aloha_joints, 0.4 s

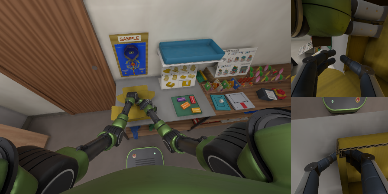R joints -25 10 71 -35 -97 -66, 476 -103 798, 0 4 -100, -3 100 4, 5, tips 0 -9 142, 12 13 145, -12 15 145. L joints -19 20 63 18 -76 -71, 556 -96 877, 5 -85 -52, -2 52 -85, 9, tips 0 9 143, 12 -17 146, -12 -17 146. Torso joints 733. Base. Head -6 57. Camera 96 -8 1725, 54 -5 -84, -10 -99 0
[-0.335, 0.344, 1.097, 0.306, -1.326, -1.240, 0.07, 0.000, 0.009, 0.143, 0.012, -0.017, 0.146, -0.012, -0.017, 0.146, -0.429, 0.174, 1.244, -0.605, -1.685, -1.156, 0.04, 0.000, -0.009, 0.142, 0.012, 0.013, 0.145, -0.012, 0.015, 0.145, 0.733, 0.000, 0.000, 0.000, -0.100, 1.000]

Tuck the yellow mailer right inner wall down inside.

[-0.303, 0.305, 1.217, 0.295, -1.419, -1.244, 0.40, 0.000, 0.050, 0.149, 0.012, -0.017, 0.146, -0.012, -0.017, 0.146, -0.430, 0.172, 1.244, -0.606, -1.687, -1.158, 0.05, 0.000, -0.009, 0.142, 0.012, 0.011, 0.144, -0.012, 0.015, 0.145, 0.732, 0.000, 0.000, 0.001, -0.098, 1.000]
